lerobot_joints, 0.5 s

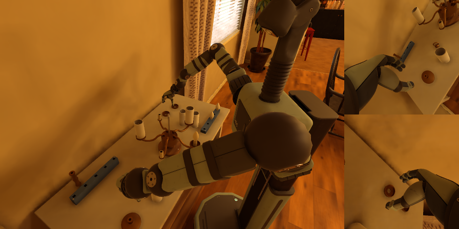R joints 152 66 -9 101 28 17 -34, 445 -535 934, 0 2 -100, 81 -58 -1, 70, tips 13 -2 104, 20 80 105, 6 80 105, -8 34 55. L joints 150 28 2 104 -7 -26 -58, 524 239 1090, -1 1 -100, -71 71 2, 42, tips 13 -12 104, 20 -66 106, 5 -67 106, -8 -34 55. Torso joints 794. Base. Camera 380 552 1642, 3 -80 -60, -100 -2 -2
{"right_j1.pos": 152.0, "right_j2.pos": 66.4, "right_j3.pos": -8.5, "right_j4.pos": 101.2, "right_j5.pos": 27.9, "right_j6.pos": 16.7, "right_j7.pos": -34.3, "right_grip.pos": 87, "right_thumb_x.pos": 12.6, "right_thumb_y.pos": -2.2, "right_thumb_z.pos": 104.4, "right_index_x.pos": 20.4, "right_index_y.pos": 80.4, "right_index_z.pos": 105.5, "right_middle_x.pos": 5.6, "right_middle_y.pos": 80.2, "right_middle_z.pos": 105.4, "right_ring_x.pos": -8.2, "right_ring_y.pos": 34.2, "right_ring_z.pos": 55.2, "left_j1.pos": 150.2, "left_j2.pos": 28.1, "left_j3.pos": 1.6, "left_j4.pos": 103.8, "left_j5.pos": -7.4, "left_j6.pos": -25.6, "left_j7.pos": -58.1, "left_grip.pos": 52, "left_thumb_x.pos": 12.9, "left_thumb_y.pos": -12.0, "left_thumb_z.pos": 104.5, "left_index_x.pos": 19.9, "left_index_y.pos": -66.2, "left_index_z.pos": 105.5, "left_middle_x.pos": 5.1, "left_middle_y.pos": -66.8, "left_middle_z.pos": 105.7, "left_ring_x.pos": -8.1, "left_ring_y.pos": -33.7, "left_ring_z.pos": 55.4, "t1.pos": 794.2, "forward.pos": 0.0, "left.pos": 0.0, "turn_left.pos": 0.0}

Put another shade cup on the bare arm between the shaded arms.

{"right_j1.pos": 134.8, "right_j2.pos": 75.9, "right_j3.pos": -5.3, "right_j4.pos": 75.0, "right_j5.pos": 10.6, "right_j6.pos": -0.4, "right_j7.pos": -52.3, "right_grip.pos": 86, "right_thumb_x.pos": 12.4, "right_thumb_y.pos": -1.8, "right_thumb_z.pos": 104.4, "right_index_x.pos": 20.4, "right_index_y.pos": 79.6, "right_index_z.pos": 105.4, "right_middle_x.pos": 5.5, "right_middle_y.pos": 80.8, "right_middle_z.pos": 105.4, "right_ring_x.pos": -8.2, "right_ring_y.pos": 34.2, "right_ring_z.pos": 55.3, "left_j1.pos": 150.2, "left_j2.pos": 28.1, "left_j3.pos": 1.6, "left_j4.pos": 103.6, "left_j5.pos": -7.4, "left_j6.pos": -25.7, "left_j7.pos": -58.0, "left_grip.pos": 52, "left_thumb_x.pos": 12.7, "left_thumb_y.pos": -12.2, "left_thumb_z.pos": 104.5, "left_index_x.pos": 19.9, "left_index_y.pos": -66.4, "left_index_z.pos": 105.5, "left_middle_x.pos": 5.2, "left_middle_y.pos": -66.8, "left_middle_z.pos": 105.7, "left_ring_x.pos": -8.1, "left_ring_y.pos": -33.7, "left_ring_z.pos": 55.5, "t1.pos": 793.2, "forward.pos": 0.0, "left.pos": 0.0, "turn_left.pos": 0.0}
